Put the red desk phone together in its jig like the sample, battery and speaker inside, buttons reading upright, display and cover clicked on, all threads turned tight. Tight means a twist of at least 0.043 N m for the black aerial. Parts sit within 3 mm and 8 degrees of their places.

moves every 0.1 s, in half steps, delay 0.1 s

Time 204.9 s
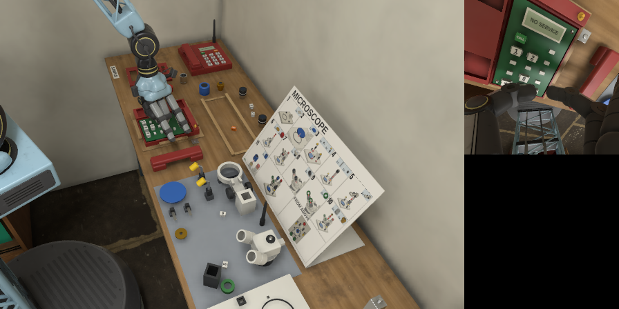C547 R455717488508599490578488438014t500480658i530621660m500517661r470622659e390551476

R561500533499426502500i500505496
R559500532500426500500i500503497r500501499
R557500532498426499500i500505496
R557498532498426499500i500502498
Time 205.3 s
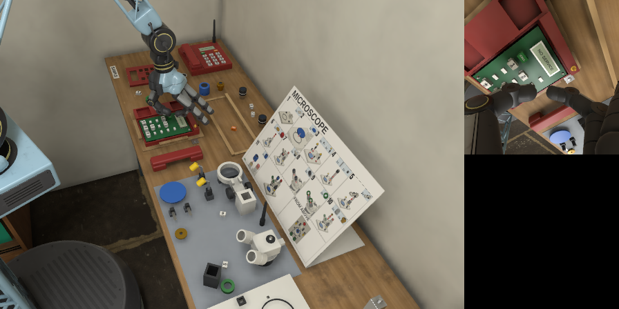C547 R467717495511599494599488489013t500481658i530623659m500517661r470624657e402552472

R559498532499426498500
R561498533499426498500
R559500532499426498500
R560500530500424500500
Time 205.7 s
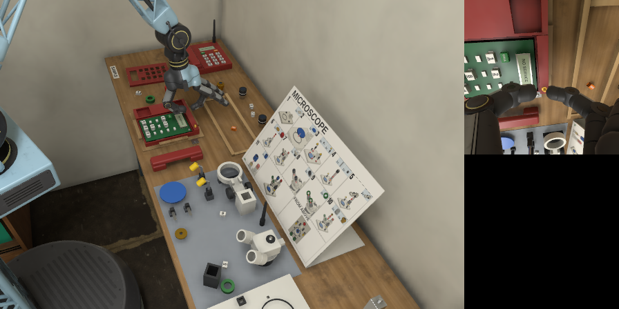C547 R480717502514599499590488542013t500481658i530624657m500517661r470624657e414554467

R560500530501424498500
R560500530501426498500
R557500534501426498500
R559502532501426498500
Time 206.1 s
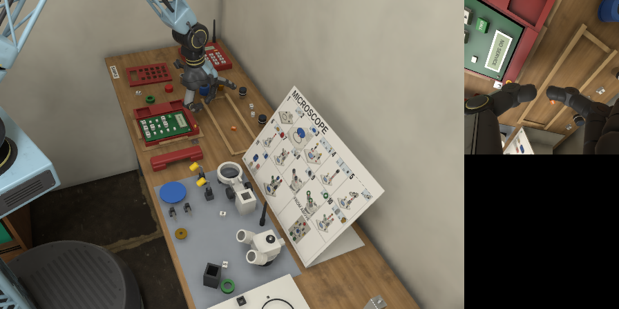C547 R492717509514599505554488583013t500481658i530625657m500517661r470624657e429557459

R562504531501426496500
R561506533501426496500
R559506532501424496500
R560506530503424497500
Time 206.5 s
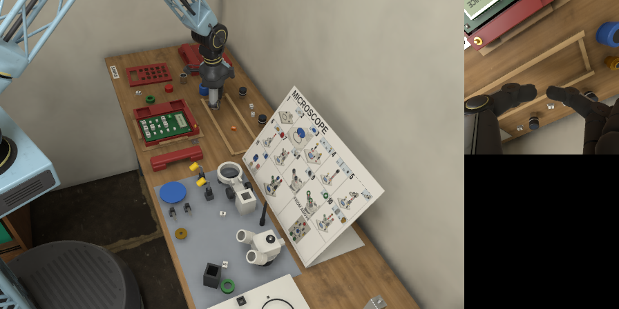C547 R505718516511599511502488599013t500481658i530625657m500517661r470624657e445564451

R561504533503426497500
R561504533502426499500
R559506534502424499500
R561506533505424497500
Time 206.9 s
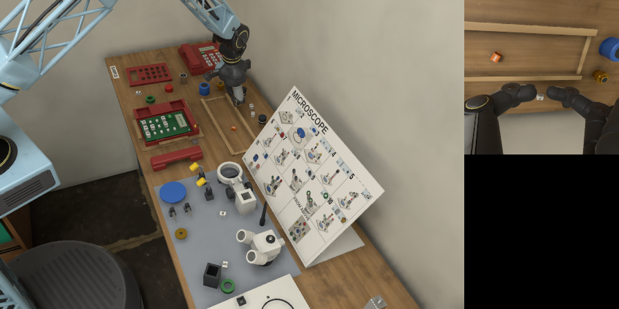C547 R517719523504599516449488585013t500481658i530625657m500517661r470624657e461577441

R559508532505428497500
R554514531502434499500
R544522526502444499500
R532532518502460499500
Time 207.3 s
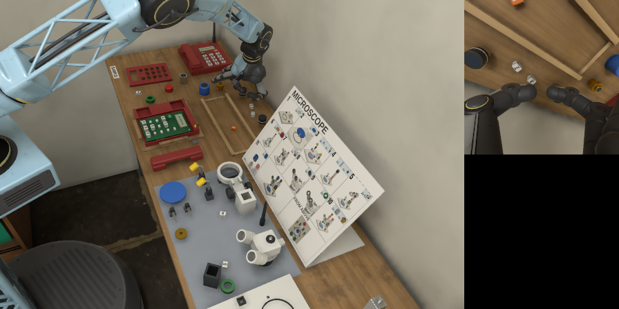C547 R529722529496598518414487549013t500481658i530625657m500517661r470624657e473594438

R520530510502476499500
R508518507
R501504502
hold
